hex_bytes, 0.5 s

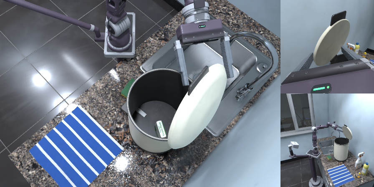R 189 540 257, 18 34 -92, -98 1 -19, 110. Camera 1038, 2 93 36, 100 -2 0

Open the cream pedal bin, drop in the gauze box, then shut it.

629AE3457A515946CA004
